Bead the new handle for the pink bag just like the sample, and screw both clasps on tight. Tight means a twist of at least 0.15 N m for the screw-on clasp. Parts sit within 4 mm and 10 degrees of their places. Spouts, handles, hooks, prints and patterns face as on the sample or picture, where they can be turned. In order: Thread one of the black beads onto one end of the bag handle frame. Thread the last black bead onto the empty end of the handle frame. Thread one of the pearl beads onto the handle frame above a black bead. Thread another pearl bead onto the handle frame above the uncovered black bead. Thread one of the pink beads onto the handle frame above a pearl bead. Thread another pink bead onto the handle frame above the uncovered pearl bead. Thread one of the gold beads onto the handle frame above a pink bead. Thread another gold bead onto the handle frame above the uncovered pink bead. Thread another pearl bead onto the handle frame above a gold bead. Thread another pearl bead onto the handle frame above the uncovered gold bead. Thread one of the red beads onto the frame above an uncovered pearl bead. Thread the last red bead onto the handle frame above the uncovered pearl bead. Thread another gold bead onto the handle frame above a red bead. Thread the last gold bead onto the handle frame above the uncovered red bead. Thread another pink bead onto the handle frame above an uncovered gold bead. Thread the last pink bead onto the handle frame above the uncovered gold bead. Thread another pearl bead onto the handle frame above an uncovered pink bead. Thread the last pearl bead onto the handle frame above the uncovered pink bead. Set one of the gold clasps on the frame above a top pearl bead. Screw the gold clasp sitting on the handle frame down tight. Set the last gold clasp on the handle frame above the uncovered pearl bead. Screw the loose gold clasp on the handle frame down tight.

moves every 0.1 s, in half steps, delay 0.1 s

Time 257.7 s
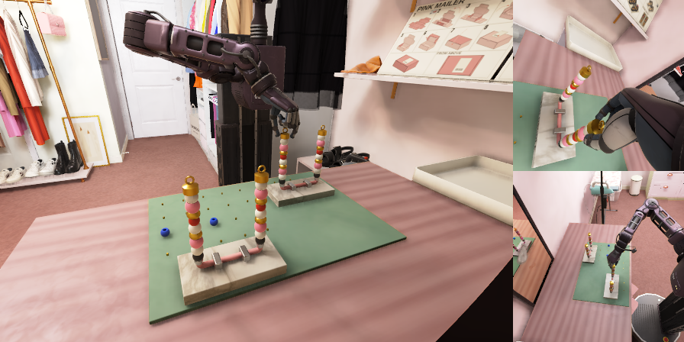C524 R519544406500600500596500471016t512522605i514563605m506538563r492534555l482533549e432487421

Rt485506499i514494499
Rt489508499i510492500
Rt497509499i503492499
Rt505510500i497491499
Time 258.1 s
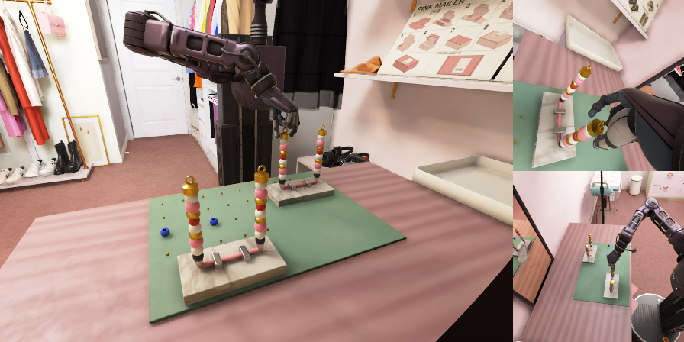C524 R519544406500600500596500471005t498529604i527555605m506538563r492534555l482533549e432487421

Rt509511499i494490497
Rt509507500i495493499
Rt509506500i496495499
Rt509506499i496495498
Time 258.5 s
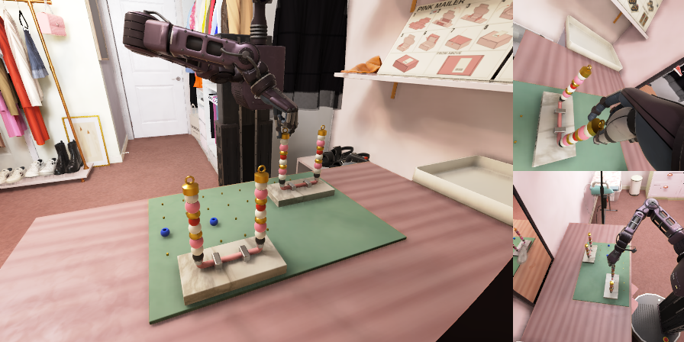C524 R519544406500600500596500471002t501530605i524552605m506538563r492534555l482533549e432487421

Rt509507498i495495497
Rt510508497i495495497
Rt510508497i494495498
Rt510509497i494494498
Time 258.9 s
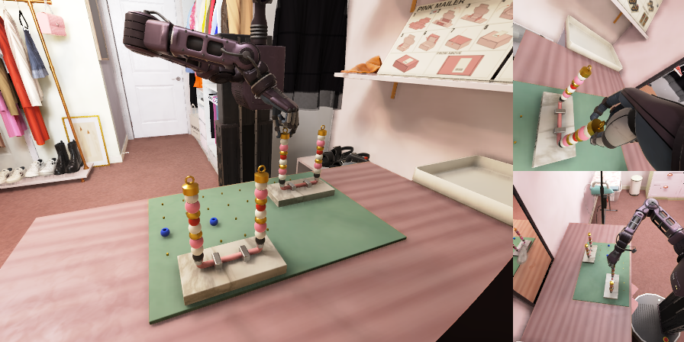C524 R519544406500600500596500471007t506527605i519555605m506538563r492534555l482533549e432487421

Rt509510497i494493498
Rt508511497
Rt503499499i498502500
Rt501496499i499504500
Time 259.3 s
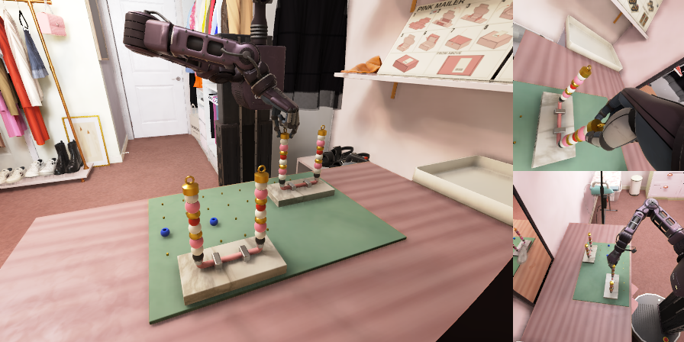C524 R519544406500600500596500471010t514526605i512558605m506538563r492534555l482533549e432487421

Rt500495499i500505500
Rt496496500i503503500
Rt490500500i510500500
Rt485505500i514495500
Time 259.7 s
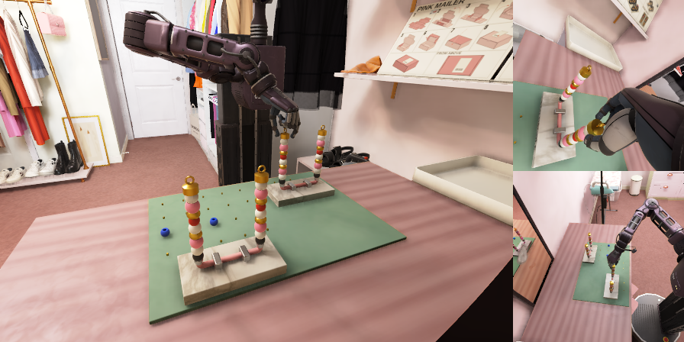C524 R519544406500600500596500471016t512521604i514563605m506538563r492534555l482533549e432487421

Rt486508500i513493500
Rt493508500i506492500
Rt502510500i499491499
Rt508511500i494489498
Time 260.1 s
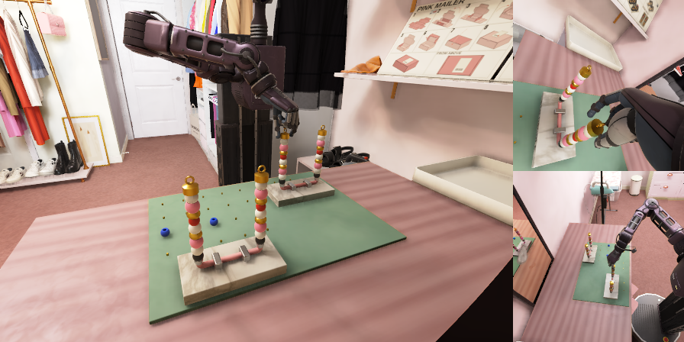C524 R519544406500600500596500471004t498530604i527554605m506538563r492534555l482533549e432487421

Rt510508500i494492498
Rt509507500
Rt509507499i496496498
Rt510507498i496496498
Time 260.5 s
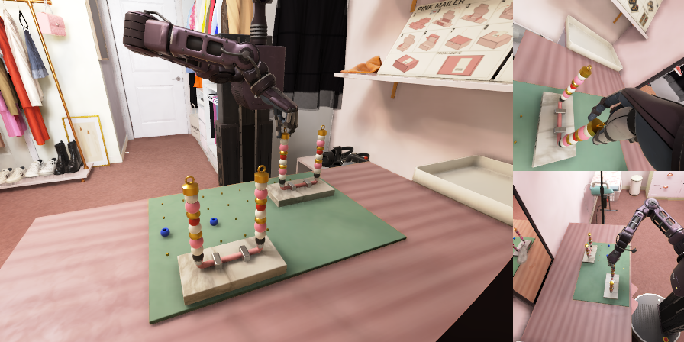C524 R519544406500600500596500471003t502530605i523552605m506538563r492534555l482533549e432487421

Rt510507498i495496498
Rt510508497i494495498
Rt510509497i494494498
Rt509510496i494492497
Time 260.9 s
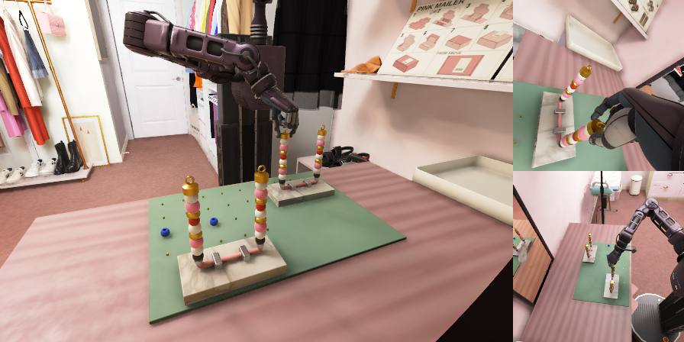C524 R519544406500600500596500471008t508527605i517557605m506538563r492534555l482533549e432487421

Rt508510496
Rt504500500i497501500
Rt502497500i499503500
Rt500495500i499505500
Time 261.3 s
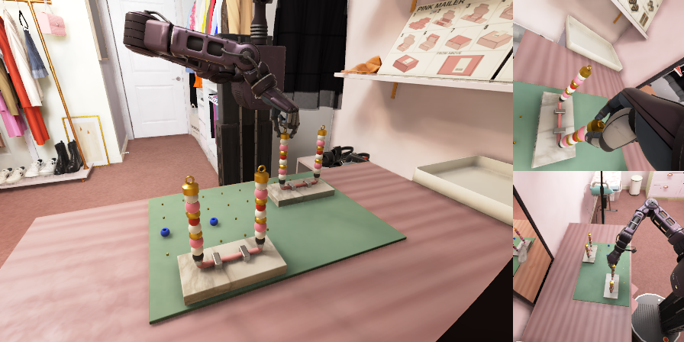C524 R519544406500600500596500471011t514525605i512559605m506538563r492534555l482533549e432487421

Rt498496500i501504500
Rt492498500i507502500
Rt487503500i513497500
Rt485507499i514493500
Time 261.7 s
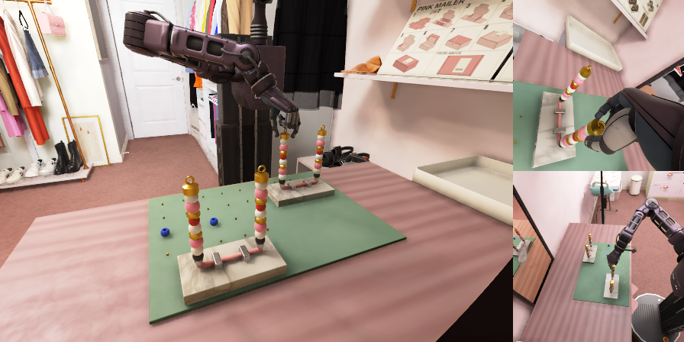C524 R519544406500600500596500471016t507522605i519562605m506538563r492534555l482533549e432487421

Rt490508499i509492500
Rt499509499i502492499
Rt506511500i496490498
Rt509511499i494489497
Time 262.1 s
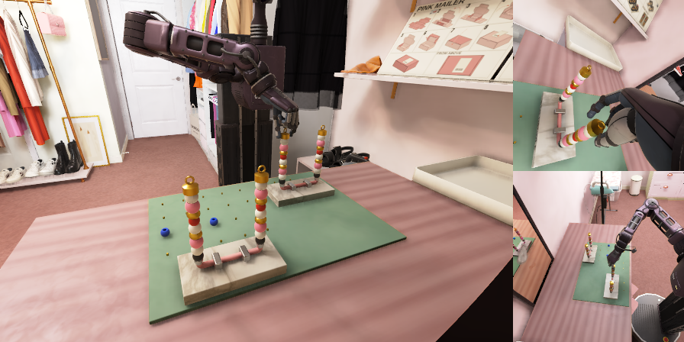C524 R519544406500600500596500471002t499531604i526552604m506538563r492534555l482533549e432487421

Rt509507500i495494499
Rt509506500
Rt510506499i496496498
Rt510506498i495495497
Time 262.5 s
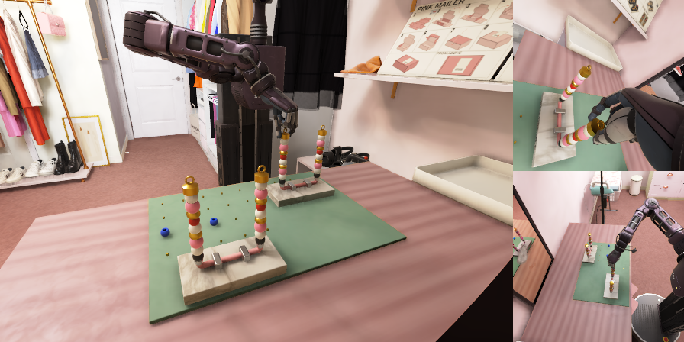C524 R519544406500600500596500471003t502530605i523553605m506538563r492534555l482533549e432487421

Rt511507497i494495497
Rt511508497i494494498
R501500503t510509497i494493498
Rt509510497i495492498
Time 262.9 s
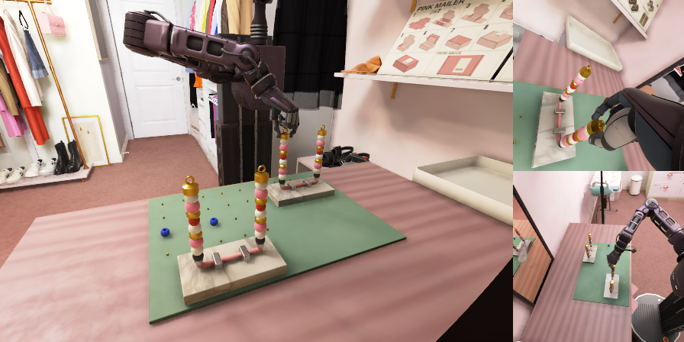C524 R519544406500600500596500471009t510526605i517557605m506538563r492534555l482533549e432487421

hold
Rt502498500i498502500
Rt500495500i499505500
Ri500505500
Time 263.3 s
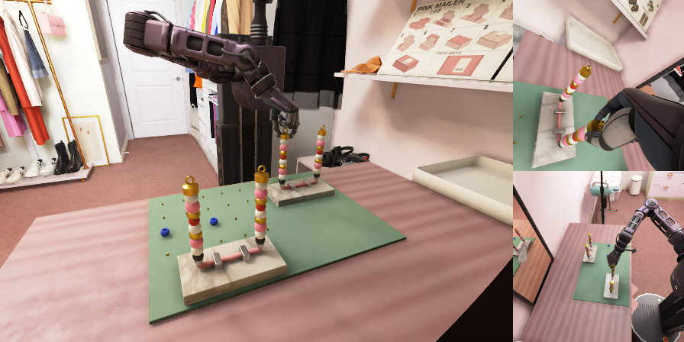C524 R519544406500600500596500471012t514525605i512560605m506538563r492534555l482533549e432487421

Rt495497500i505503500
Rt489501500i511499500
Rt485505500i514495500
Rt487507499i512493500
